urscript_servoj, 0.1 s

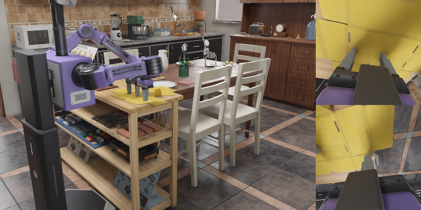R joints 105 44 73 108 -54 -95 90, 475 -149 34, 1 1 -100, 0 -100 -1, 0. L joints 131 -8 26 83 -2 -59 51, 531 41 15, 0 0 -100, 1 -100 0, 72. Torso joints 672. Base. Camera -640 -1480 571, 64 70 -32, 74 -68 -1
servoj([1.8242, 0.7697, 1.2661, 1.8883, -0.9431, -1.6546, 1.5766]) # right
rq_move(255) # right
servoj([2.2918, -0.1468, 0.4460, 1.4568, -0.0395, -1.0228, 0.8918]) # left
rq_move(58) # left
set_torso([0.672])
set_base([0.000, 0.000, 0.0000])

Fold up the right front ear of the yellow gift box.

servoj([1.8331, 0.8220, 1.2419, 1.9542, -0.9543, -1.6523, 1.5857]) # right
servoj([2.2766, -0.1491, 0.4436, 1.4506, -0.0433, -1.0165, 0.8854]) # left
rq_move(59) # left
set_base([0.000, 0.000, -0.0003])
